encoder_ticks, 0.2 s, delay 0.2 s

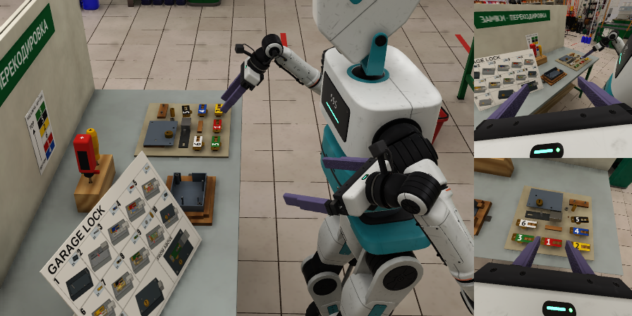R joints -21 37 48 138 -128 97 11, 356 -467 103, 58 -11 -81, -18 -98 0, 66. L joints -28 51 80 143 -49 81 -10, 274 247 319, 53 -74 -41, -78 -62 13, 128. Torso joints 388. Base. Camera 573 1113 1043, -13 -80 -59, -99 16 0
1811,2470,2591,3620,588,3152,2172,66,1725,2626,2954,3675,1489,2973,1930,128,388,0,0,2048

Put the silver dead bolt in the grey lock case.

1920,2551,2446,3495,541,3079,2203,66,1725,2626,2954,3676,1489,2974,1930,128,388,0,0,2048
